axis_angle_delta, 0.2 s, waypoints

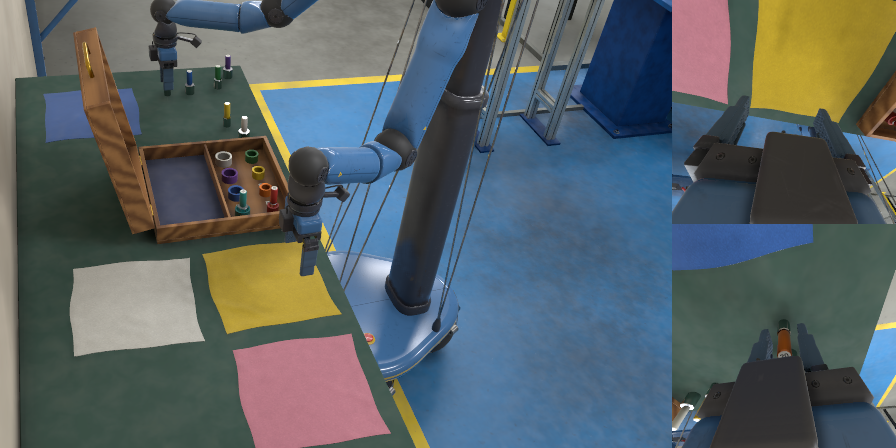R 582 -455 44, 0 0 -100, 0 -100 0, 38. L 467 435 132, 0 0 -100, 0 -100 0, 94. Base. Camera 893 1482 1162, -33 -69 -64, -93 34 11

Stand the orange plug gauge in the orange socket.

right position: 0.0 0.0 0.0; gripper: 3.4
base: 0.0 0.0 0.0
